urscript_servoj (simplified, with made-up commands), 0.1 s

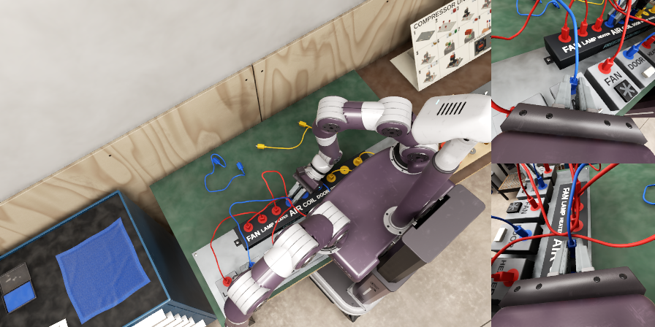R joints -38 38 48 103 -47 -61 172, 257 152 63, 0 82 -57, 100 0 0, 15. L joints 92 51 30 87 -145 -64 -173, 168 426 64, 53 -62 -57, -76 -65 -1, 15. Torso joints 793. Base. Camera -119 465 1554, 37 -17 -91, -64 -76 -12
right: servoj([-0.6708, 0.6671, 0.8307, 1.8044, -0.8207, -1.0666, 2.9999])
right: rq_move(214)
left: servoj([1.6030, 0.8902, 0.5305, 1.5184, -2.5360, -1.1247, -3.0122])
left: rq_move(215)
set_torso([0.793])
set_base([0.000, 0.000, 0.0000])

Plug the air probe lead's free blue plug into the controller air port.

right: servoj([-0.6708, 0.6681, 0.8314, 1.8005, -0.8119, -1.0684, 2.9947])
right: rq_move(224)
left: servoj([1.5990, 0.9025, 0.5324, 1.5115, -2.5431, -1.1188, -3.0075])
left: rq_move(255)
set_base([0.000, 0.000, 0.0002])
